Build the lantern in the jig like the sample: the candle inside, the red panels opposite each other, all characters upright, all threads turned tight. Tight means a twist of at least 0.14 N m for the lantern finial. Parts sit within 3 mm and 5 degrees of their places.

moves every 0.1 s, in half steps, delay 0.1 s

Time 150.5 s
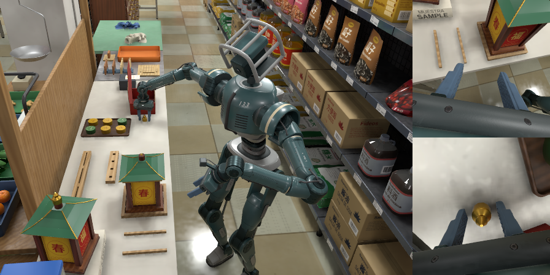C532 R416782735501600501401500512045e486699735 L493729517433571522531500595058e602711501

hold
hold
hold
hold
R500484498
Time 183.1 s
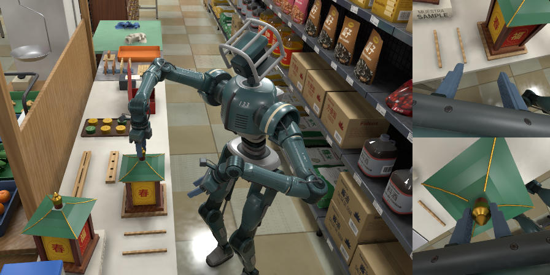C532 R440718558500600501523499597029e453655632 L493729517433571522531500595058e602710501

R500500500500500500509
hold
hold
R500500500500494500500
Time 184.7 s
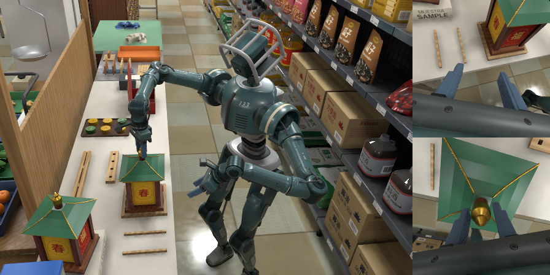C532 R440718558500600501444499583033e451659632 L493729517433571522531500595058e602710501

hold
R500500500500514500500
R500500500500550500500e507488497
R500500500500580500500
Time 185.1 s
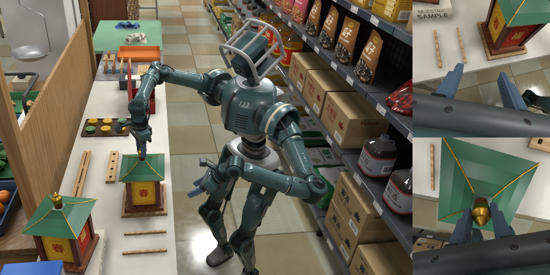C532 R441718558500600501448499585029e451659632 L493729517433571522531500595058e602710501

R500500500500592500500
R500500500500592500500
R500500500500592500500
R500500500500592500500
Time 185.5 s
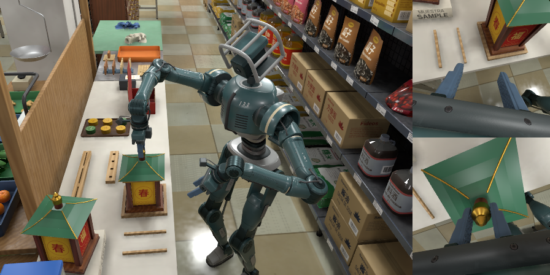C532 R441718558500600501510499600029e452656632 L493729517433571522531500595058e602711501

R500500500500592500500
R500500500500592500500
R500500500500592500500e513480494
R500500500500576500500
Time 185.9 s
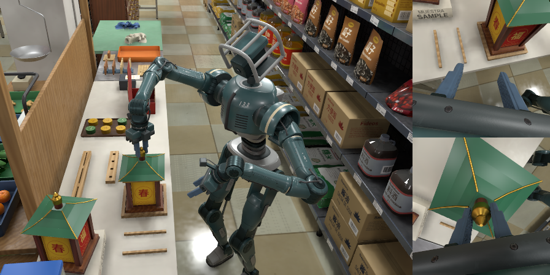C532 R441718558499600501572500570029e454653631 L493729517433571522531500595058e602711501

R500500500500542500500
hold
hold
R500500500500500500510
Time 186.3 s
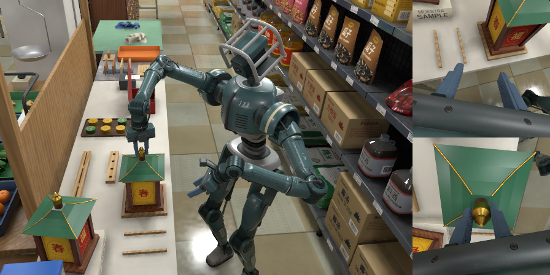C532 R441718558499600501592500540029e456651631 L493729517433571522531500595058e602710501

R500500500500500500509
hold
hold
R500500500500498500500
R500500500500470500500
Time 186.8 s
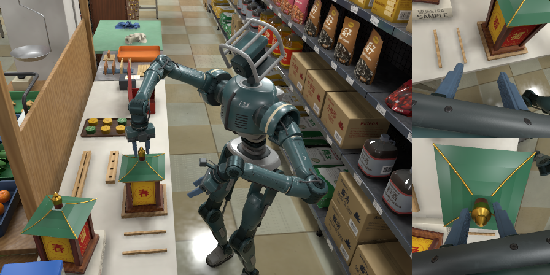C532 R441718558499600501592500540038e456651631 L493729517433571522531500595058e602710501

R500500500500432498500
R500500500500414500500
R500500500500410500500
R500500502500410500500
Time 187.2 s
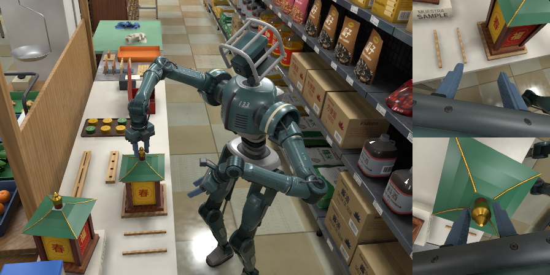C532 R441718558500600501567499574038e454653631 L493729517433571522531500595058e602710501

R500500500500410500500
R500500500500410500500
R500500500500410500500
R500500500500410500500
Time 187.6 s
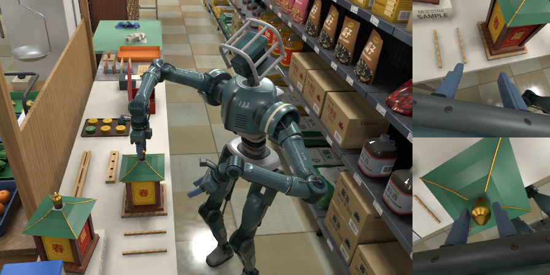C532 R441718558500600501506499600038e452657632 L493729517433571522531500595058e602710501

R500500500500414500500e496508499
R500500500498442500500
R500500500500476500500
hold
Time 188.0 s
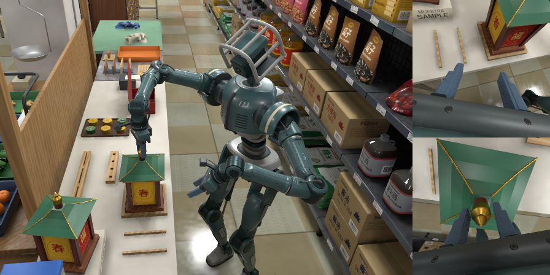C532 R441718558500600501450499586038e451658632 L493729517433571522531500595058e602710501

R500500500500500500483
hold
R500500500
hold
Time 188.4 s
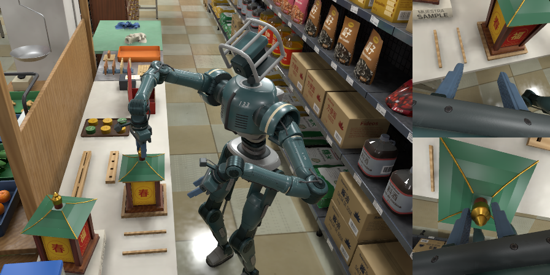C532 R441718558500600501448499585030e451659632 L493729517433571522531500595058e602710501

hold
hold
R500500500500502500490
R500500500500510500500
R500500500500522500500
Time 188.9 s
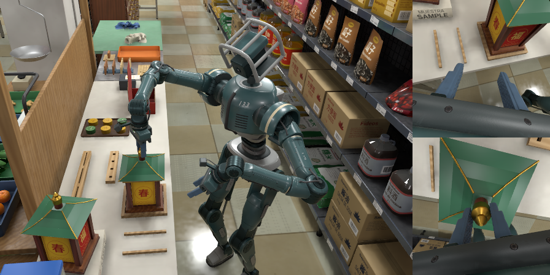C532 R441718558500600501448499585029e451659632 L493729517433571522531500595058e602710501

R500500500500530500500
R500500500500532500500
R500500500500530500500
R500500500500532500500
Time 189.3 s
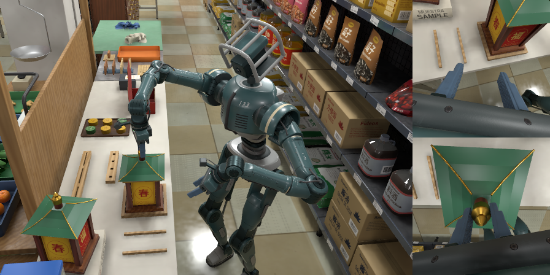C532 R441718558500600501466499594029e451658632 L493729517433571522531500595058e602710501

R500500500500552500500
R500500500500576500500
R500500500500588500500
R500500500500590500500e511482496
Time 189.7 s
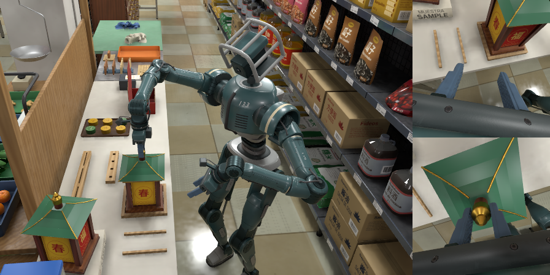C532 R441718558500600501506499600029e452657632 L493729517433571522531500595058e602710501

R500500500502592500500
R500500500502592500500
R500500500500592500500
R500500502500588500500
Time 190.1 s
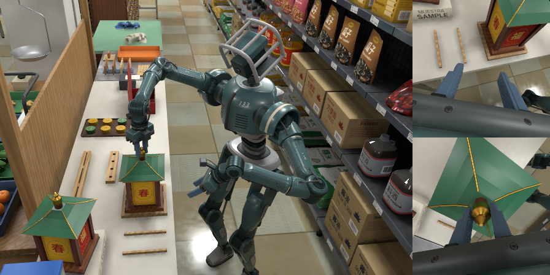C532 R441718558500600501568499573029e454653631 L493729517433571522531500595058e602710501

R500500500500560500500
R500500500500524500500
hold
hold
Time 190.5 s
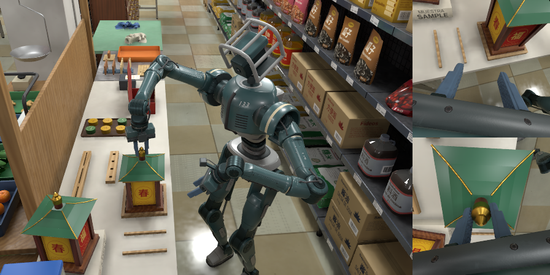C532 R441718558500600501593500537029e456651631 L493729517433571522531500595058e602710501

R500500500500500500510
R500500500500500500509
hold
hold
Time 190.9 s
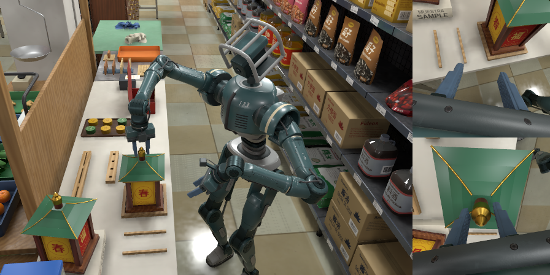C532 R441718558500600501593500537038e456651631 L493729517433571522531500595058e602710501

R500500500500486500500
R500500500500450500500
R500500500500420500500
R500500500500410500500
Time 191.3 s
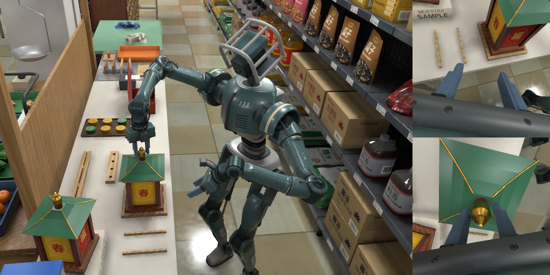C532 R441718558500600501581500559038e455652631 L493729517433571522531500595058e602710501

R500500500500408500500
R500500500500408500500
R500500500500408500500e496508501
R500500502500408500500
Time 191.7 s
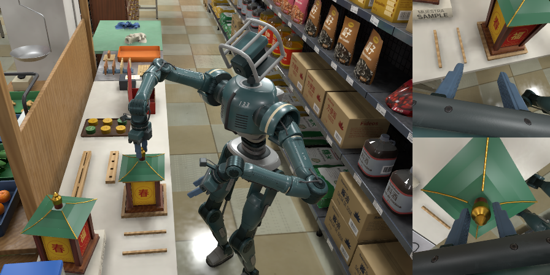C532 R441718558500600501524499597038e453656632 L493729517433571522531500595058e602710501

R500500500500410500500
R500500500500408500500
R498500500500422500500
R500500500500458500500
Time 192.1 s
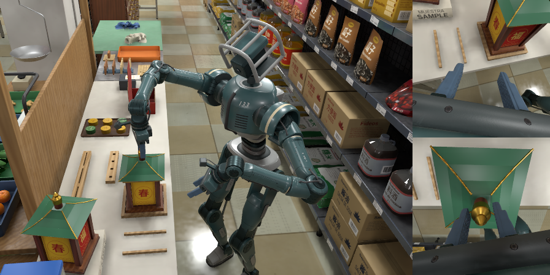C532 R441718558500600501458499591038e451658632 L493729517433571522531500595058e602710501

hold
hold
R500500500500500500484
hold
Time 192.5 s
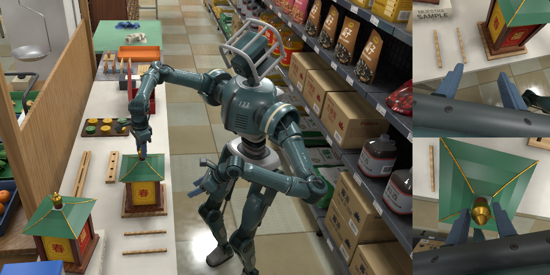C532 R441718558500600501448499585037e451659632 L493729517433571522531500595058e602710501

hold
hold
hold
hold
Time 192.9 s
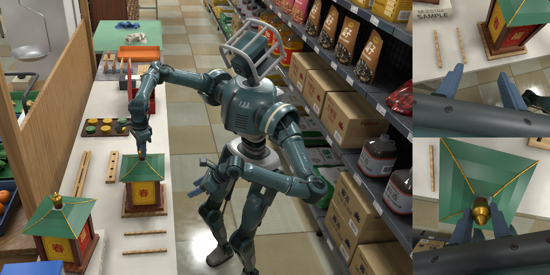C532 R441718558500600501448499585029e451659632 L493729517433571522531500595058e602710501

R500500500500506500490
R500500500500518500500
R500500500500528500500
R500500500500530500500
